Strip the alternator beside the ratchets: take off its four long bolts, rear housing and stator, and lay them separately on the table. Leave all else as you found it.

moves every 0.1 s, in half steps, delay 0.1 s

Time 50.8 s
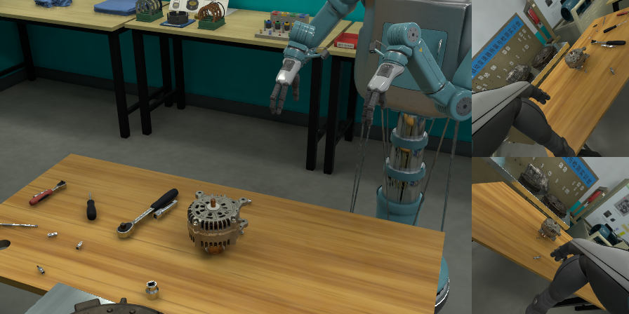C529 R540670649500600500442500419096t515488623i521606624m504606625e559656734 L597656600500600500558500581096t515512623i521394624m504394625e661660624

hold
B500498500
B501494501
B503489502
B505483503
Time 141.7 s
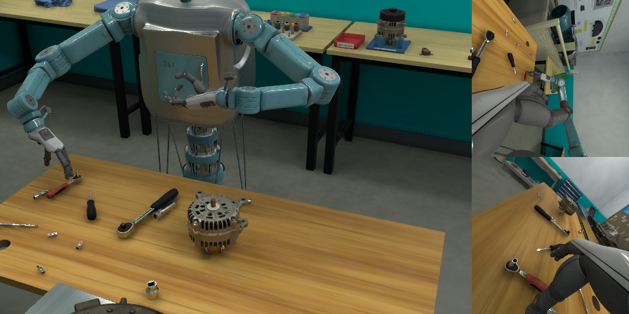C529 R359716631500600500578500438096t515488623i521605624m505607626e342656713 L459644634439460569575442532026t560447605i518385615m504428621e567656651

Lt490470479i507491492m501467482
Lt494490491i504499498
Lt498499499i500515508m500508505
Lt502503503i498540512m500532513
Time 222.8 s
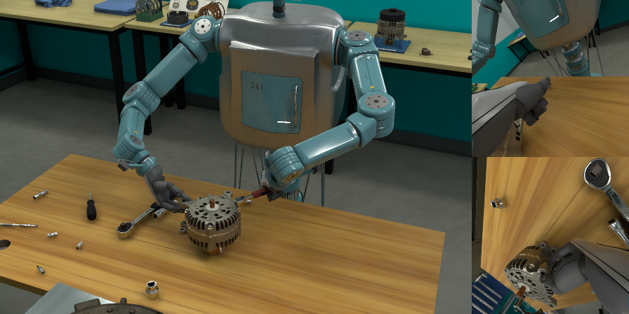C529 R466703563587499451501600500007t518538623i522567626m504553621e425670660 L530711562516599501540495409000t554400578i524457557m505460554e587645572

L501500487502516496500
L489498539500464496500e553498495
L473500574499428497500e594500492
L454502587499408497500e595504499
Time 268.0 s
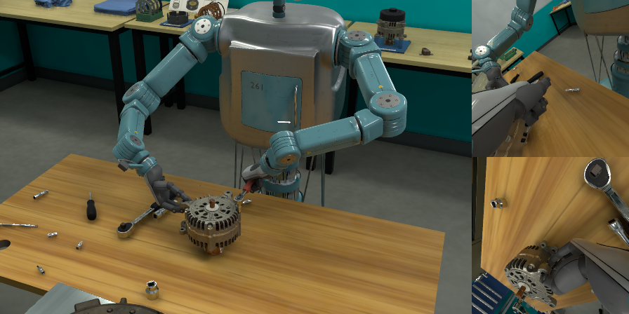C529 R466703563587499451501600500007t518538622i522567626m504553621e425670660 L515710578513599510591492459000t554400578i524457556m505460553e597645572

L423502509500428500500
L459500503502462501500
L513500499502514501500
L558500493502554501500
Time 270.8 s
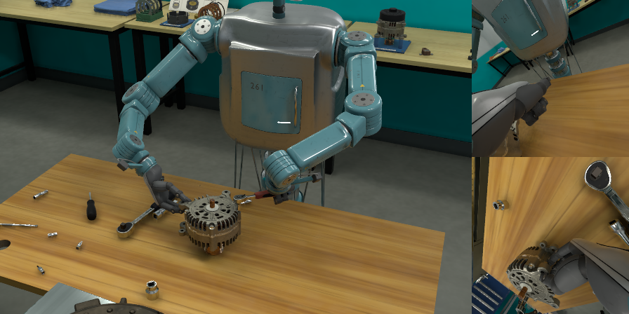C529 R466703562586500450500600500006t519539622i522568627m504553621e425670660 L532710558517599499524495403000t554400578i523457556m505460553e581644572

L492502518500484500500
L490504522500480500500
L488502521501480498500
L487500520502480496500
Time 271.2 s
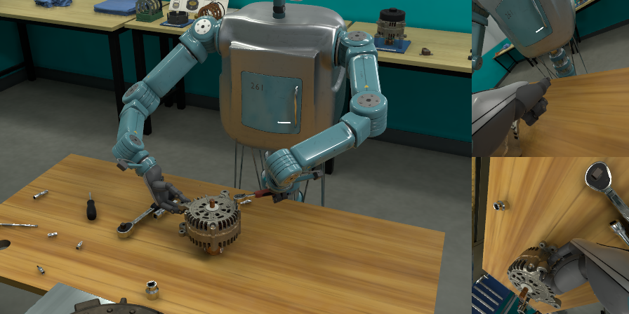C529 R466703562586500449500600500006t521539622i522568627m504553621e425670660 L532710560516599500533495406000t554400578i523457556m505460553e586644572

R497500501500500500500 L498500499501500498500
R500500500
Rt501526486i497476492 L500500496
hold
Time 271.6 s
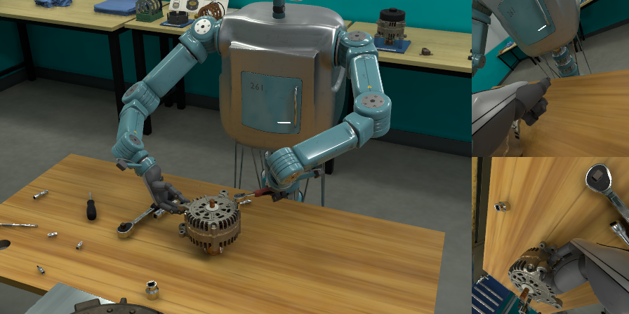C529 R465703561586500449499600499006t521540622i522569627m504553621e425670659 L531710561515599500534495406000t554400578i523457556m505460553e587645572

hold
L498500499501506498500
L498500495500514500500
L499500488498518504500
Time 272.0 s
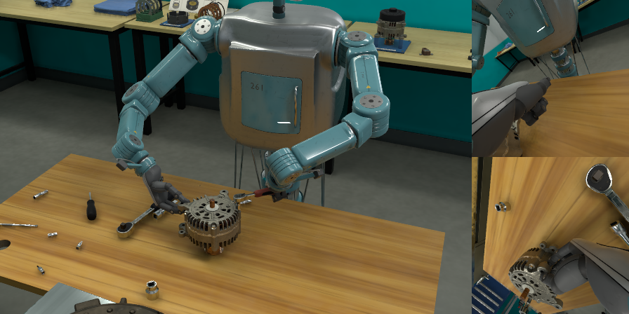C529 R465703561586500449499600499006t520540622i520569627m504553621e425670659 L531710561515599500532495405000t554400578i523457556m505460553e586645572

L498500486498518505500
L497500488497514507500
R498502504 L497498492497510507500
Rt502526487i500476492 L496498500497502507500
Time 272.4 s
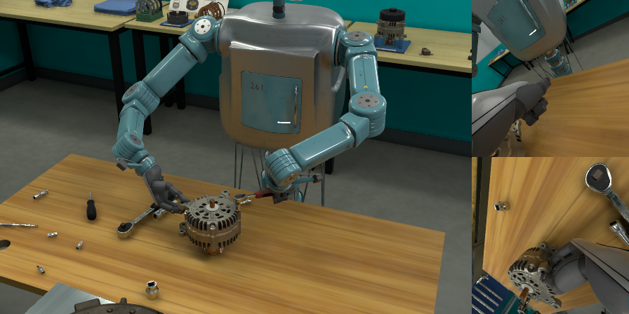C529 R465703562586500449499600499006t519540622i520569627m504553621e425670659 L531710558510599497522495403000t554400578i524457556m505460554e584645572

L494500504498498510500
L494498499498502510500
L496498494498508510500
L495496496496506509500
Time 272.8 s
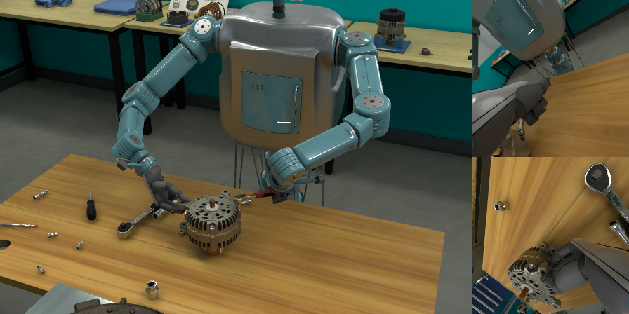C529 R465703562586500449499600500006t518540622i521569627m504553621e425670659 L530710558504600495522495403000t554400578i524457556m505460554e587645572

L494494504497498507500
L494492504498498505500
L498494499498502504500
L497496497498504504500
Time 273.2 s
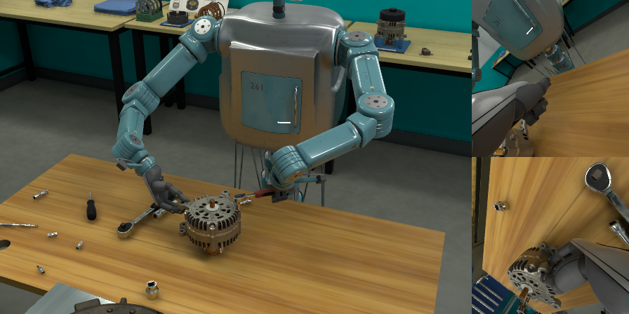C529 R465703562586500449500600500006t518540622i521569627m504553621e425670659 L529709558500600494523494403000t554400578i523457556m505460554e589645572

hold
L498498499
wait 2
L497492501
L500482500501502498500
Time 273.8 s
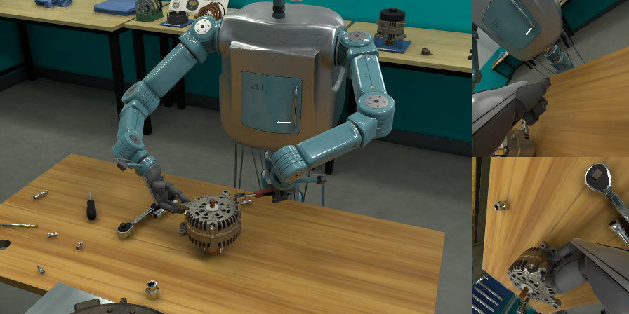C529 R465703562586500449500600500006t518540622i521569627m504553621e425670659 L529709557499600493522494403000t554400578i523457556m505460554e589645572

L500466500502502496500
L502456501502500495500e500474496
L503456499501500494500e500472496
L504462500501500492500e497476497
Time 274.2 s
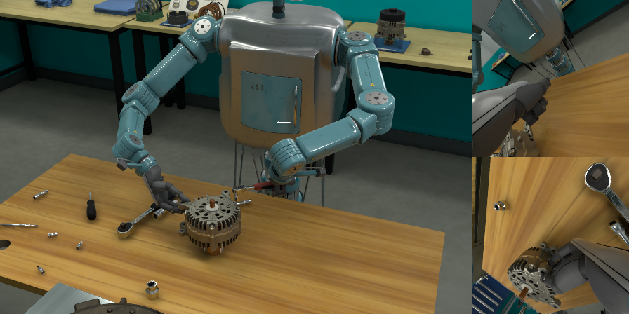C529 R465703562586500449500600500006t518540622i521569627m504553621e425670660 L529703558501600494521494402000t554400578i523457556m505460554e589642571

L502478501
hold
L500498500
hold
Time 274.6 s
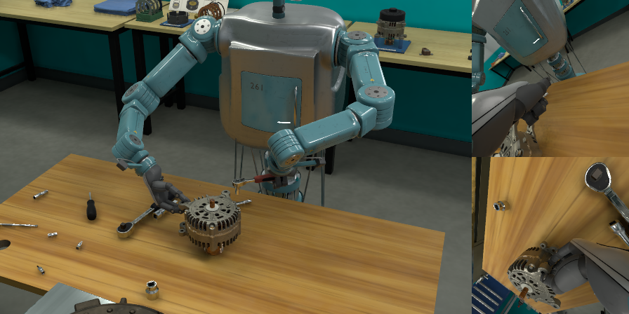C529 R465703562586500449500600500006t518540622i521569627m504553621e425670659 L530698558505600495521494402000t554400578i523457556m505460554e588639571

Rt501520491i500482495
Rt500507498i500494499 L497502503501496503500
Rt500499500i500501500 L494504508502490505500
Rm500502500 L490506513503482508500
Rt500499499i500502499m500503500 L486506516504476511500
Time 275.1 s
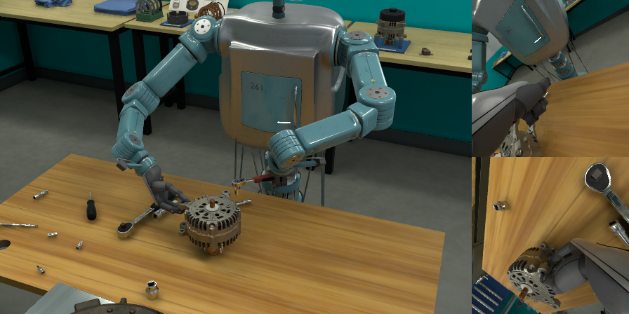C529 R465703562586500449500600500008t518538623i521569627m504553621e425670660 L530699558504600496524495403000t554400578i523457556m505460554e589640571

R497500501t500499499i500502499m500503500 L485510519505470513500
R494500504t500494500i500505499m500507501 L483510523505466513500
R482500511500502500500t499485502i500508500m500515503 L482510525505464513500
R470498522500504500500t498484502i500505500m500516503 L480512526506464516500
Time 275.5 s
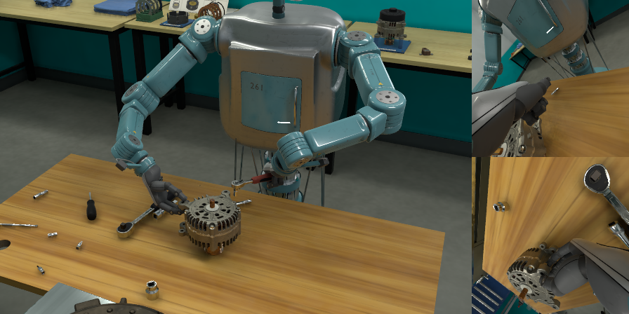C529 R465703562586500449500600500015t518535622i521573626m504557622e425670660 L526700563496600499544500410000t554400578i523457556m505459554e596643572

R459500528500504500500t498489501i500500499m500512502 L480512524506464516500e543514511
R456500529500504500500m500506501 L482510525507464514500e542510510
R465500524i500498500 L482510525505466513500
R477500518500502500500 L486510522505472513500
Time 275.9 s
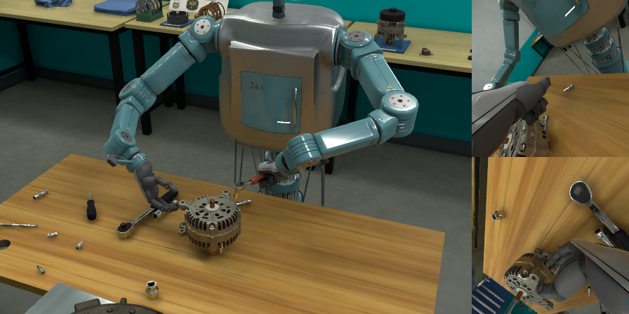C529 R457703567585500447500600500039t516520624i521576625m504573625e421669666 L521703568487599501565509425000t554400578i523457556m505460554e605646574

R488498508i500499500 L492502512503484508500
Rm500501500
hold
hold
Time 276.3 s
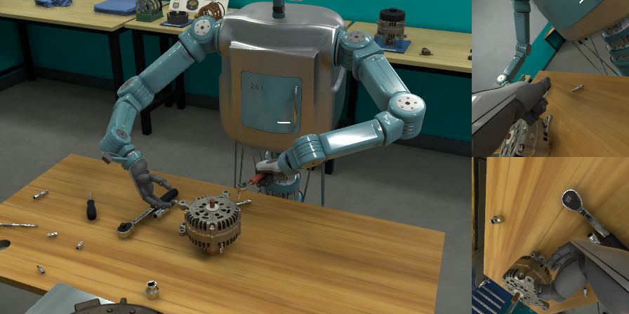C529 R454703570584500446500600500040t516520624i521574625m504574625e420669668 L519704571481598501574515435000t554400578i523457556m505460554e610648575

R500500500 L500500500
hold
R501500498 L501502498
hold
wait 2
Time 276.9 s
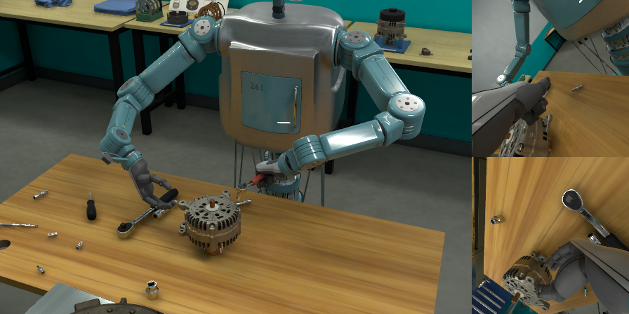C529 R454703569584500446500600500040t516520624i521574625m504575625e420669668 L519704571481598501574515435000t554400578i523457556m505460554e610648576

Re494492499
Re484474497 L500500500
R500500500e478460495
Re477456492
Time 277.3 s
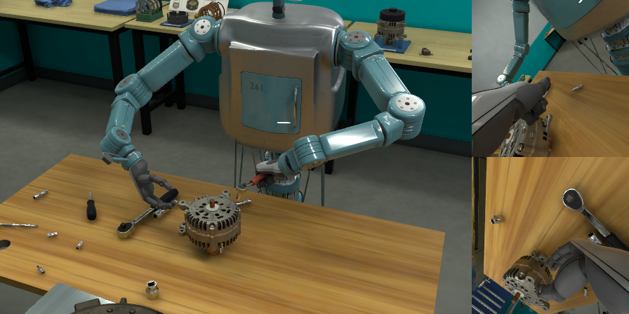C529 R454703569584500446500600500040t516520624i521574625m504575625e418667668 L519704571481598501574515434000t554400578i523457556m505460554e610648576

Re480458491
Re483458490
R500500500e485458489
Re487460485
